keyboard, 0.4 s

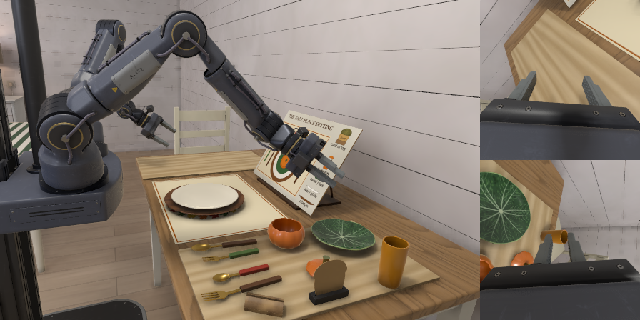R 256 266 783, 79 51 -33, 40 -85 -36, 26. L -310 325 1454, 80 57 19, -22 56 -80, 79. Base. Camera 478, 1 28 96, 100 -4 0

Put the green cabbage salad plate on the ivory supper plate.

R> a21 f66 w65 k3 e2 j3 L> w1
